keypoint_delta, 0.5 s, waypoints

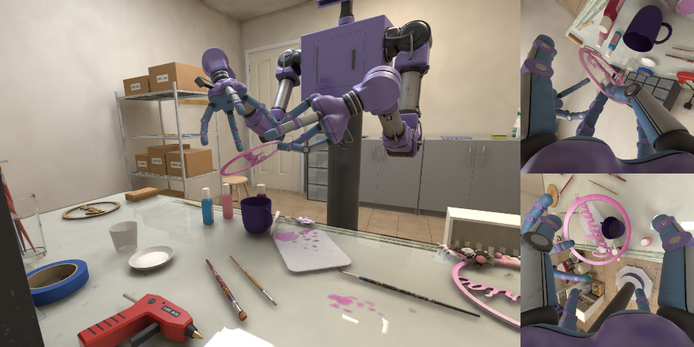R -63 32 782, 30 82 -49, -11 54 84, 195, tips 0 -110 179, 109 0 179, 0 109 179, -109 0 179. L 54 61 677, -88 45 15, 39 86 -33, 0, tips 0 8 178, 120 0 176, 0 -9 178, -115 0 177. Camera 301, -1 21 98, 100 4 0

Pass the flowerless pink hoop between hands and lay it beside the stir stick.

R500500500500500500500500500 L466470502524514549526515555t500472480i500500500m500538469
